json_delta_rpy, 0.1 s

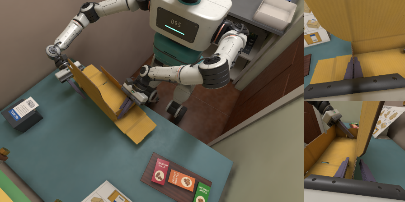R 553 -237 78, 14 84 -53, 99 -16 0, 42. L 550 -27 75, 74 -13 -66, -17 -99 0, 2. Base. Camera 733 247 794, -42 -23 -88, -57 82 6

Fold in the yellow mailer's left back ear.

{"right": {"position": {"x": 0.5, "y": 0.0, "z": 0.4}, "rotation": {"roll": 0.1, "pitch": 0.0, "yaw": -0.4}, "grip": 0.55}, "left": {"grip": 0.00}}
